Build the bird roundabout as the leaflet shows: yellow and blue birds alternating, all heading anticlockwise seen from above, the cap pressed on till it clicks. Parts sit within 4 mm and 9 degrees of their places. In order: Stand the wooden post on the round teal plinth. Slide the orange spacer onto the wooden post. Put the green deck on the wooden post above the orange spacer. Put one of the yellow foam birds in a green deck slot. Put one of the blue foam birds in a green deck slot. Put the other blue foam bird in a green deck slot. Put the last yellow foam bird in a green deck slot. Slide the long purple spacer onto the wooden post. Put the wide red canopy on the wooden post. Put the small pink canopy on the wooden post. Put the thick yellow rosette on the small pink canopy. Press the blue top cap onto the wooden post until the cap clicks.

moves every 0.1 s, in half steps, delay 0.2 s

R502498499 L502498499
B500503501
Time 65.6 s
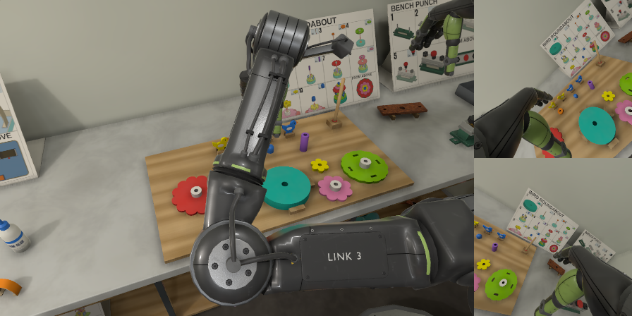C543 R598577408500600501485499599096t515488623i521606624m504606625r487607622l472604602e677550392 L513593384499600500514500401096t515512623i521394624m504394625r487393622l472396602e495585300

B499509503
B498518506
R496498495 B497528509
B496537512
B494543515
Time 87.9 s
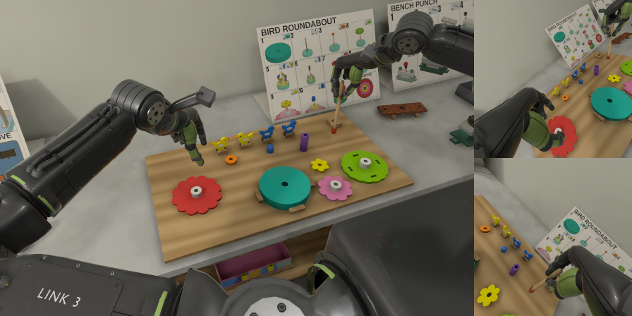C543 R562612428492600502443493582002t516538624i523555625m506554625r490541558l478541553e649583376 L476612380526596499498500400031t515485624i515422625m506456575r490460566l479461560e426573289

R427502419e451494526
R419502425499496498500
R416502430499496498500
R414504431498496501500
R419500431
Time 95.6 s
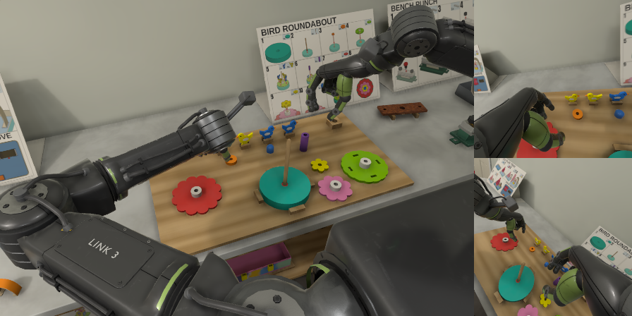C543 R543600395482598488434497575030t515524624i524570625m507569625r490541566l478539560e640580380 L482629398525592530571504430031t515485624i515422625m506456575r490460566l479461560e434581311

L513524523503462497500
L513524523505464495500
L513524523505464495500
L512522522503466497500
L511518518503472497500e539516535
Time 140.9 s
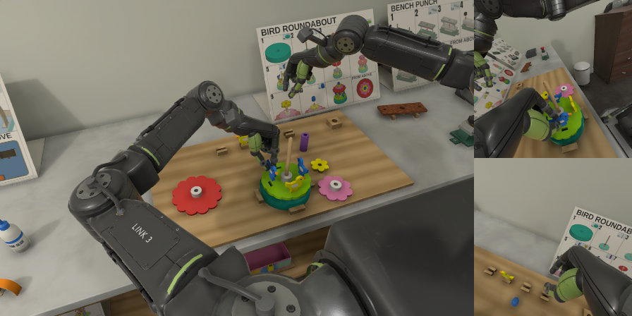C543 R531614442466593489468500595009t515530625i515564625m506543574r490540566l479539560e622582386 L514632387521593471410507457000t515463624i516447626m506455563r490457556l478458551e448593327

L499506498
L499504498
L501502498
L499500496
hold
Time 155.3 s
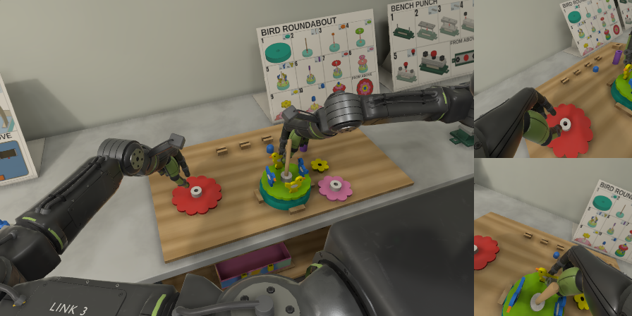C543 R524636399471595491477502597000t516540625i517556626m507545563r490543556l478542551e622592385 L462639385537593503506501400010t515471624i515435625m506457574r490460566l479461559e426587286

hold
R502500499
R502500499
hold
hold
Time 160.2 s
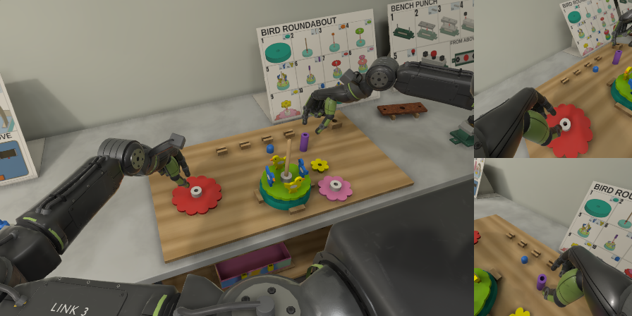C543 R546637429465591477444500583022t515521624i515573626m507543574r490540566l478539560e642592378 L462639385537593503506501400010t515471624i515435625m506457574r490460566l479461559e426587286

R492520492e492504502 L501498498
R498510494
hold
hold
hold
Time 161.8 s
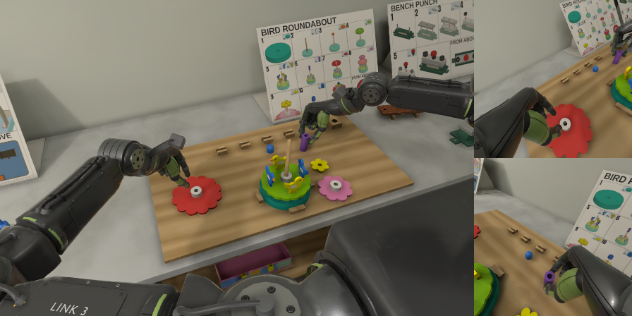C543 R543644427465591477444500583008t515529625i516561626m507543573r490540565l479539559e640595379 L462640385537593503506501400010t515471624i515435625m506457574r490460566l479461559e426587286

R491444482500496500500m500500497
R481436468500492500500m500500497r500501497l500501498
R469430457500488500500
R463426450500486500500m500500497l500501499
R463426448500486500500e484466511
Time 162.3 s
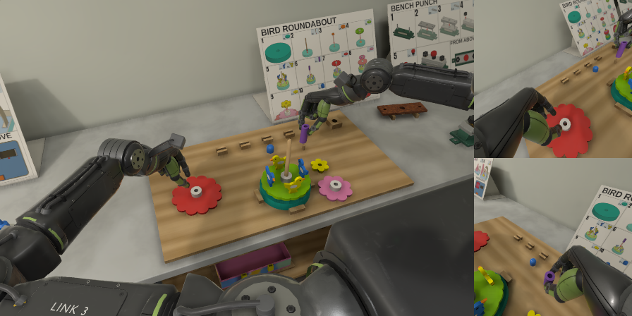C543 R541633424466591476442499581006t515531624i516560626m507544568r490540561l479539554e640590379 L462639385537593503506501400010t515471624i515435625m506457574r490460566l479461559e426587286

R465426448500486500500m500501498r500501499l500501499e478464512
R465426448500486500500e475464513
R465426448498486501500 Le501502502
R465428448498486501500e468472513
R469432455500488500500e470478511
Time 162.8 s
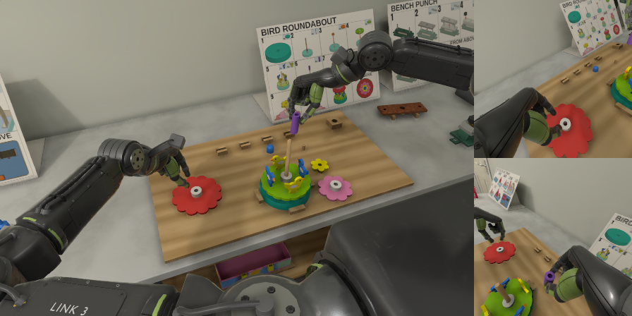C543 R531613410469591473432499573006t515531624i516560626m507544565r490541559l479541553e636582382 L462640385537593503506501400010t515471624i515435625m506457574r490460566l479461559e426588286

R478456465500490500500e477486506
R486468479501494502500e487486504
R497488490
hold
hold
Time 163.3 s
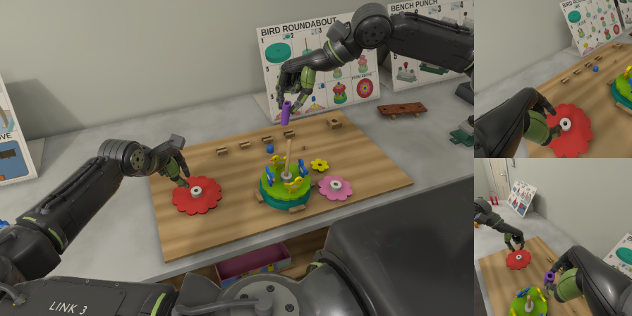C543 R523599399472591469425499566006t515531624i516559626m507545565r490541559l479541553e629575384 L462640385537593503506501400010t515471624i515435625m506457574r490460566l479461559e426587286

hold
hold
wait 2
R506500476498500501500
R510504454
R512504447499500502500
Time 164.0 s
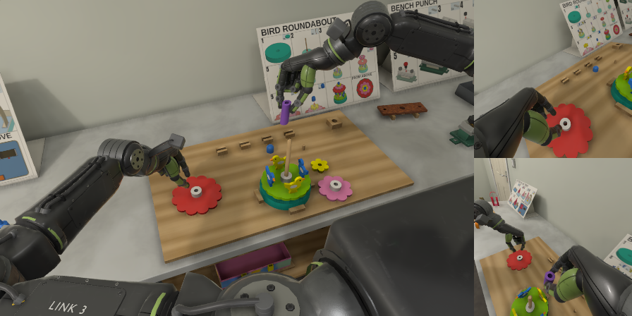C543 R523598399472591469425499566006t515531624i516559626m507545565r490541559l479541553e629575384 L462640385537593503506501400010t515471624i515435625m506457574r490460566l479461559e426586286

R510504454497500503500
R506504471
R504504491
R502506499
R502506499
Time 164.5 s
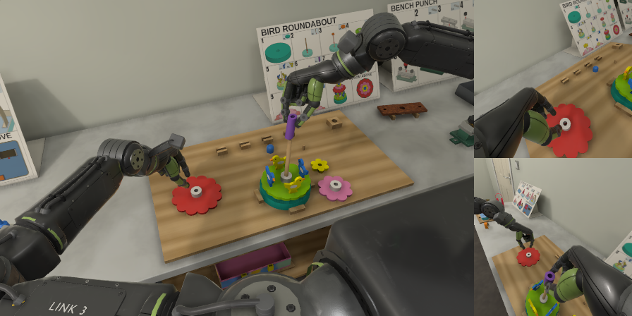C543 R525600388470590467425500566006t515531624i516559626m507545565r490541559l479541553e633576383 L462639385537593503506501400010t515471624i515435625m506457574r490460566l479461559e426586286

R502504499
R502504499
R502508499
R501508498
R503506497
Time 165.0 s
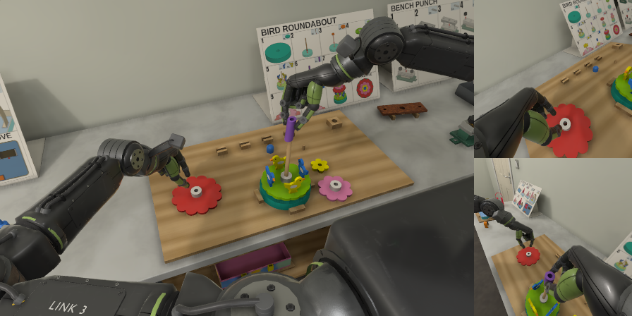C543 R525602388470590467425500566006t515531624i516559626m507545565r490541559l479541553e633577383 L462640385537593503506501400010t515471624i515435625m506457574r490460566l479461559e426586286

hold
R504504499
hold
hold
hold
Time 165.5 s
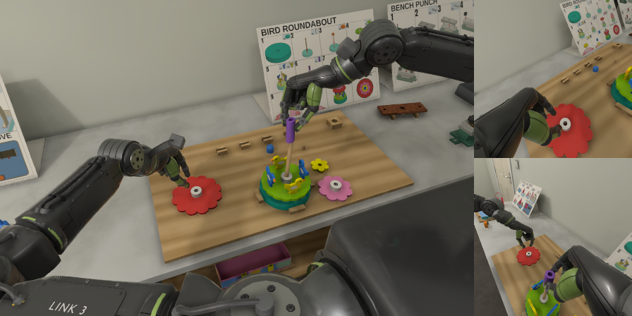C543 R525602388470590467425500566005t516532624i516559626m507545565r490541559l479541553e633578383 L462640385537593503506501400010t515471624i515435625m506457574r490460566l479461559e426586286

hold
R502490499
R503476503
R498476523
R495484543
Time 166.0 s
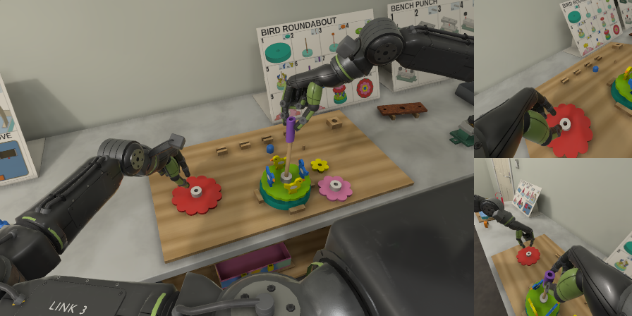C543 R525601388471590467425500566005t516532624i516559626m507545565r490541559l479541553e633577383 L462640385537593503506501400010t515471624i515435625m506457574r490460566l479461559e426586286

R495492549e483494505 Le501502502
R496496545
R499496527500500500500
hold
hold
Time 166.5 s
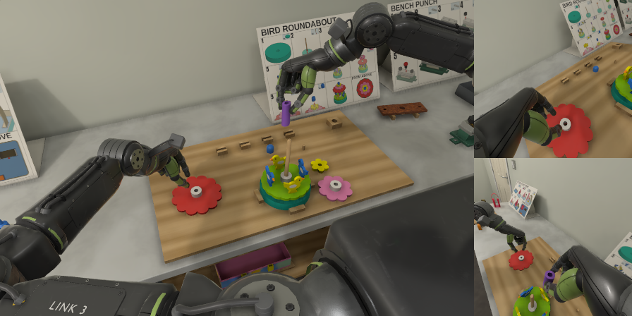C543 R523599399471590467425500566005t516532624i516559626m507545565r490541559l479541553e630576384 L462640385537593503506501400010t515471624i515435625m506457574r490460566l479461559e426586286

hold
hold
hold
hold
Rt499506498i501493498r500501499
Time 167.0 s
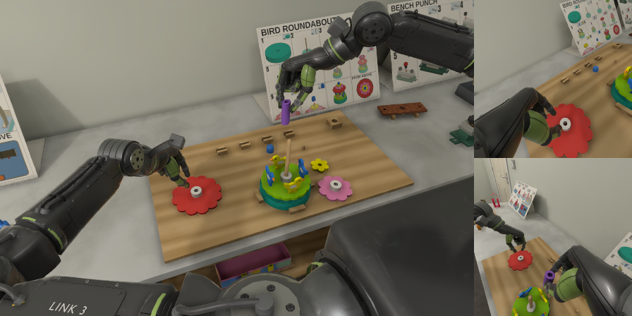C543 R523598400471590467425500566005t516532624i516559626m507545565r490541559l479541553e629576384 L462639385537593503506501400010t515471624i515435625m506457574r490460566l479461559e426586286

hold
hold
hold
hold
R506500476502500499500
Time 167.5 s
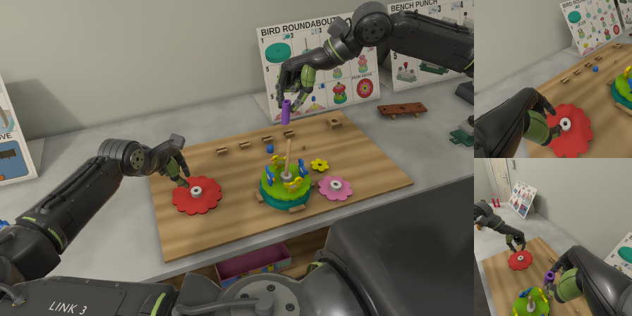C543 R523598400471590467425500566006t514531624i516559625m507545565r490542558l479541553e629576384 L462640385537593503506501400010t515471624i515435625m506457574r490460566l479461559e426586286

R509504452502500501500
R512506445503500503500
R511506451502500501500
R506506471
R504506491
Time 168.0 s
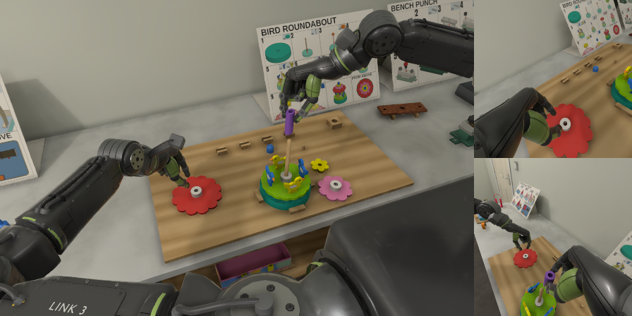C543 R525600391470590468425498566006t514531624i516559625m507545565r490542558l479541553e633576383 L462639385537593503506501400010t515471624i515435625m506457574r490460566l479461559e426586286

R502506499
R502504499
R501504498t502507499
R501506498
R501508498
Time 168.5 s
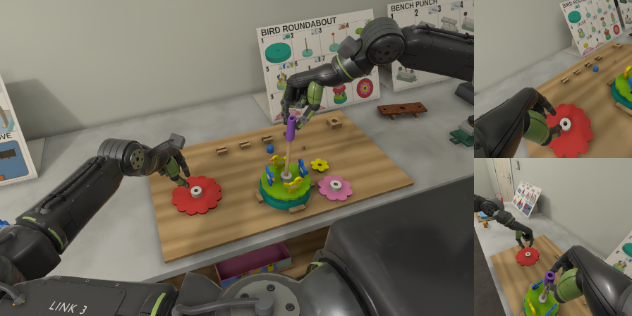C543 R525602389470590468425498566006t514531624i516559625m507545565r490542558l479541553e634577383 L462640385537593503506501400010t515471624i515435625m506457574r490460566l479461559e426586286

R504508499
R504506499
hold
hold
hold
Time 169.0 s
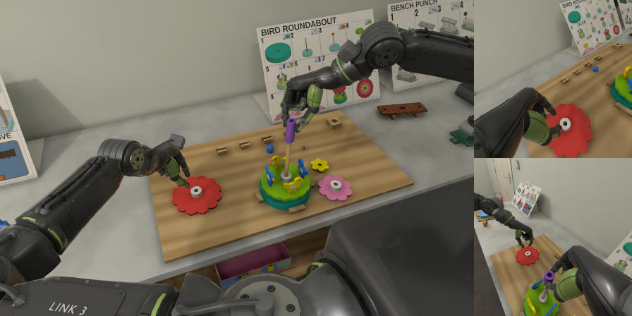C543 R525603389470590469425498566006t516531625i516560626m507545565r490542558l479541553e634578383 L462639385537593503506501400010t515471624i515435625m506457574r490460566l479461559e426586286

hold
hold
hold
Rt499508498
hold
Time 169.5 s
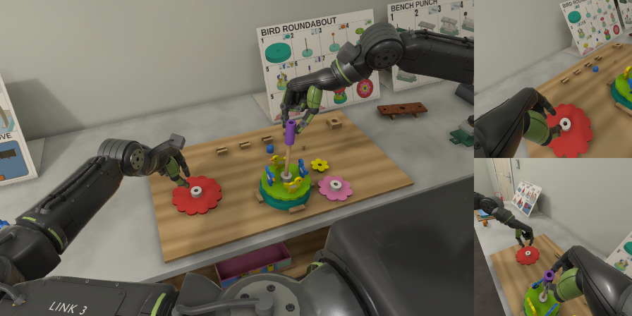C543 R525604388470590468425498566008t516530625i515561626m507545565r490542558l479541553e634578383 L462640385537593503506501400010t515471624i515435625m506457574r490460566l479461559e426586286

hold
hold
hold
R501502498 Lt500502500i500498500
R501524498 Lt500512500i500488500
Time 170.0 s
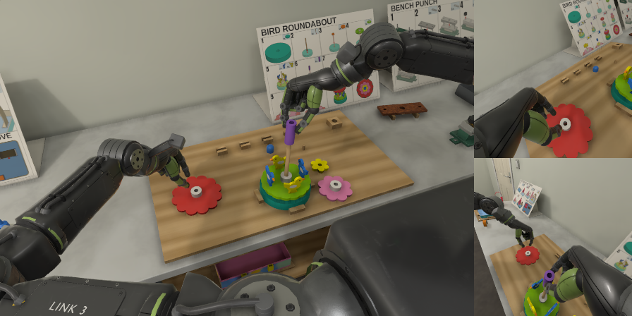C543 R525604388470590469425498566008t515530625i515561626m507545565r490542558l479541553e634578383 L462640385537593503506501400010t515471624i515435625m506457574r490460566l479461559e426586286

R502550499e508516498
R504566499e505528496
R504570499e507536496 L504500499
R502572499 L508514500
R502572499 L514536498500498500500
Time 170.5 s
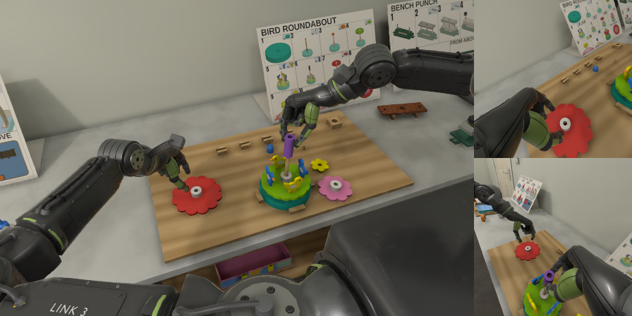C543 R525615388470590468425498566008t515530625i515561626m507545565r490542558l479541553e635582383 L462639385537593503506501400027t515482624i515424625m506457574r490460566l479461559e426587286

R502554499 L516540500
R502536499 L516538500
R501518498 L515530500
L512522499
hold
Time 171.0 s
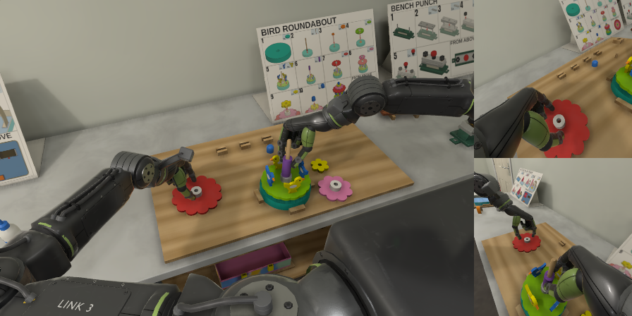C543 R525630389470590468425498566008t515530625i515561626m507545565r490542558l479541553e635590382 L466649385537593503507501400027t515483624i515424625m506457574r490460566l479461559e427590288

Rt502508498 L502502499
L502498499
hold
hold
hold
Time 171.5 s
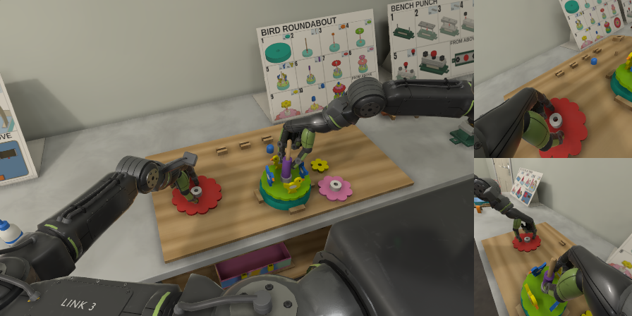C543 R525630389470590469425498566008t516530625i515561626m507545565r490542558l479541553e635591382 L467651385537593503507501400028t515483624i515424625m506457574r490460566l479461559e427591289

Rt500504499i501496499 Lt500495500i500505500
Rt499500500i500499500
Rt500498500i500502500 Lt500495500i500505500
Rt500496500i499504500 Lt500496500i500505500
Rt500490499i499511499m500500502r500500502l500500502 Lt500497500i500505500
Rt500492499i500511499l500498503 Lt500497500i500505500
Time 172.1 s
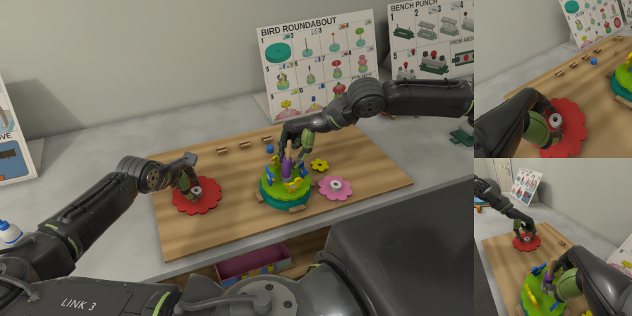C543 R525630389470590468425498566010t515528625i515562626m507545565r490542558l479541553e635591382 L467651385537593503507501400021t515478624i515428625m506457574r490460566l479461559e427591289

Rt500496500i500507500m500498505r500497504l500498503 Lt500496500i500505500
Ri500502500m499499507r500498504l501499503 Lt500496500i500506500
Rt500501500r500498503l501499502 Lt500501500i500502500
Rr500500502l500500502 Lt500496499i500505498m500500499r500499499
Rr500500502l500500502 Lt500491498i501509497m500500497r500500497l500500498
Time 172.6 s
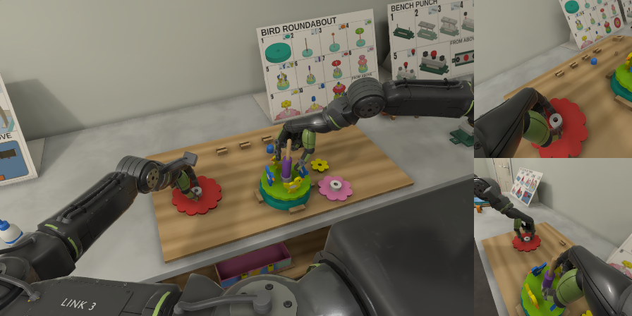C543 R525631389470590468425498566024t515520625i515573626m507543571r490540562l479539556e635591382 L467651385537593504507501400014t515474624i515434626m506457574r490460566l479461559e427591289

Rm500500501 Ll501500497
R507486502r500500502 L502488499m500500497r500500497
R513466511 L502470499t501491498m500500497r500500497l501499497
R531460514502500499500 L510454507500502500500m500500497r500500497e498480509
R557472509 L526450520500506500500i501508498m500500497r500500497l500500498
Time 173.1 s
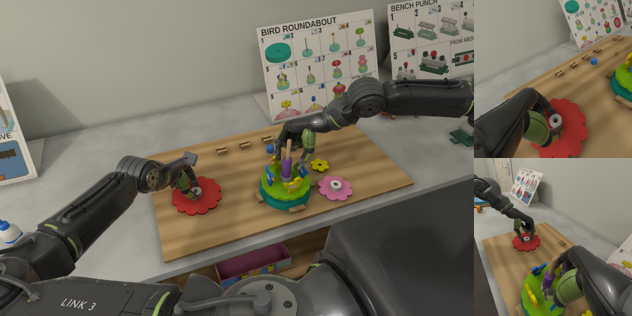C543 R525630389470590468425498566023t515521624i515573625m506543574r490540565l479539559e635590381 L467651385537593503507501400013t515474624i515436625m506457571r490460563l479461557e427591289

R580496505501500498500e564488470 L543446536501508502500m500500497r500499497l500500498
R596518502503500495500e577492458 L555440547501510502500
R599540499503500495500e576498452 L561438554500510500500m500500497r500499498l500499498
R593558497503500495500 L560440552500510500500
R576558497503500495500 L562438545500512500500
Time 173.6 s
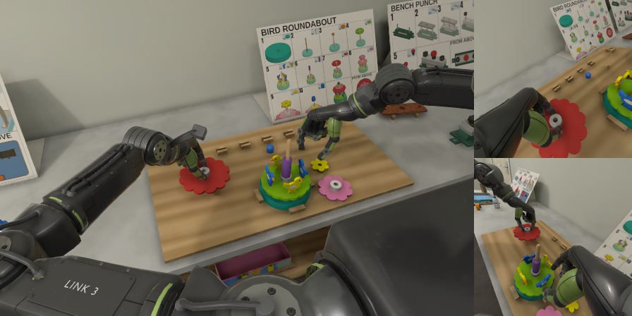C543 R542626392472591470425498566023t515521624i515573625m506543574r490540566l479539559e650586375 L474637392537593502501501400012t515473624i515436625m507456566r490459558l479460553e429586297

R558548498503498497500 L568434535500512500500m500499498r499499499l500499499
R537532498501498498500 L574438519500512500500
R516512498 L577436508502510499500
L579438501502510499500r500498499e524468541
L579440499500512500500e528466540
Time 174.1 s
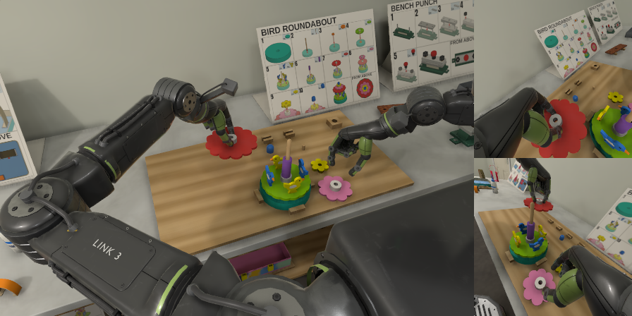C543 R560640392475593472425499566023t515521624i515573625m506543574r490540566l479539559e663588364 L493621403537593497491501400012t515473624i515436625m507455563r490458557l478458551e436582314

L568448498500510500500e527472536
L551460498500508500500
L533472499
hold
L501496498
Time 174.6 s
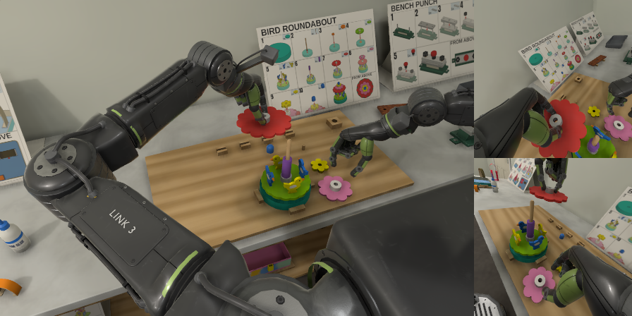C543 R561640392475593472424500566023t515521624i515573625m506543574r490540566l479539559e663588364 L512607404536593494481501402012t515473624i515436625m507455563r490457556l478458551e442575324

hold
L499498496
hold
hold
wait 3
R498498499 L495498497
